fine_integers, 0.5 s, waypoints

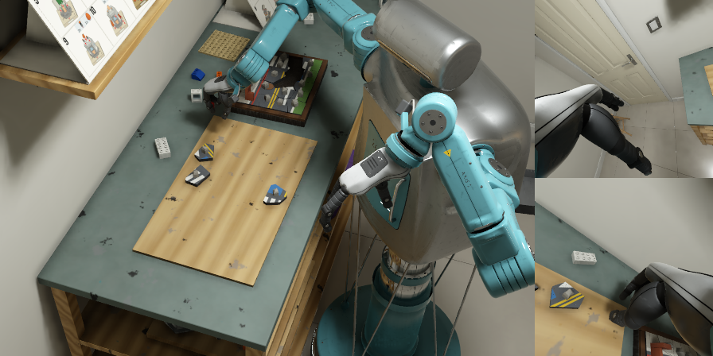R 377 -483 106, -1 1 -100, 57 -82 -1, 13, tips 15 27 125, 15 66 125, 7 44 74. L 387 310 533, 0 0 -100, -100 0 0, 96, tips 15 12 123, 21 -106 124, 4 -106 125. Base. Camera 865 1055 1509, -27 -64 -72, -93 37 2
37668,-48287,10590,-29895,-9368,141,1338,1539,2654,12467,1503,6619,12502,659,4365,7412,38749,31036,53251,22190,-22211,-47,9600,1516,1198,12310,2120,-10567,12424,411,-10621,12530,0,0,0

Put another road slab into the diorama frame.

45734,-39218,10441,-25907,-17776,58,1260,1567,2723,12375,1483,6634,12499,654,4363,7421,38732,31044,53186,22242,-22240,-11,9600,1516,1198,12310,2120,-10567,12424,411,-10620,12530,-41,-49,-3
